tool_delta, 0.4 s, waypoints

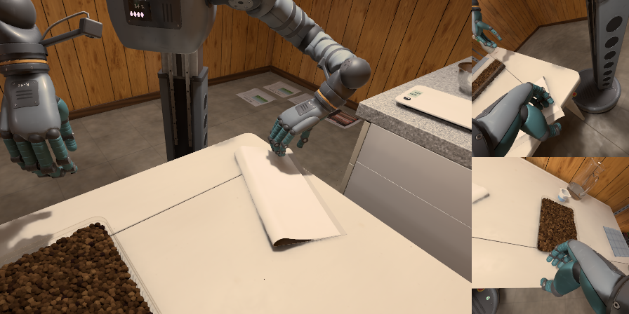R -262 304 391, 3 98 22, 26 20 -94, 36, tips 15 22 124, 21 73 125, 4 72 125, -12 73 122, -28 75 109. L 157 402 605, 3 99 12, 98 -5 18, 43, tips 15 -18 124, 21 -76 125, 4 -76 126, -12 -77 121, -27 -78 109. Camera 1192, 3 60 80, 100 -6 0

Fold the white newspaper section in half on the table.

R499500500500500500499t500500500i500500501m500500500r500500500l500501500 L498502519514500502499t500500500i500499500m500499500r500500500l500500500
